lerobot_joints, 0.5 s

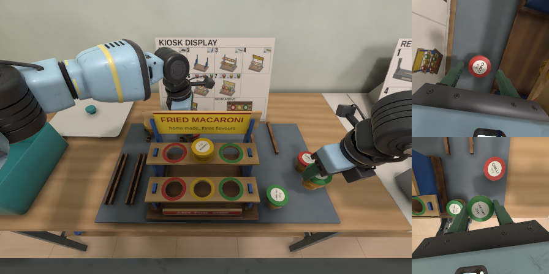R joints 126 68 -105 136 -99 79 -122, 385 -272 136, 18 3 -98, 20 -98 1, 55. L joints 114 16 -100 70 100 -73 -37, 585 49 96, 0 -17 -99, -100 0 0, 74. Torso joints 434. Base. Head 0 50. Camera 176 0 520, 64 0 -77, 0 -100 0
{"right_j1.pos": 125.7, "right_j2.pos": 67.9, "right_j3.pos": -105.1, "right_j4.pos": 136.4, "right_j5.pos": -98.5, "right_j6.pos": 78.8, "right_j7.pos": -122.4, "right_grip.pos": 50, "left_j1.pos": 114.5, "left_j2.pos": 15.7, "left_j3.pos": -100.3, "left_j4.pos": 70.5, "left_j5.pos": 100.1, "left_j6.pos": -72.7, "left_j7.pos": -37.1, "left_grip.pos": 67, "t1.pos": 433.9, "forward.pos": 0.0, "left.pos": 0.0, "turn_left.pos": 0.0, "pan.pos": 0.0, "tilt.pos": 50.0}

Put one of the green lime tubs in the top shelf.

{"right_j1.pos": 131.2, "right_j2.pos": 47.8, "right_j3.pos": -99.0, "right_j4.pos": 128.2, "right_j5.pos": -88.0, "right_j6.pos": 83.2, "right_j7.pos": -105.8, "right_grip.pos": 41, "left_j1.pos": 114.4, "left_j2.pos": 15.7, "left_j3.pos": -100.4, "left_j4.pos": 70.4, "left_j5.pos": 100.1, "left_j6.pos": -72.7, "left_j7.pos": -37.1, "left_grip.pos": 67, "t1.pos": 434.4, "forward.pos": 0.0, "left.pos": 0.0, "turn_left.pos": 0.0, "pan.pos": 0.0, "tilt.pos": 50.0}
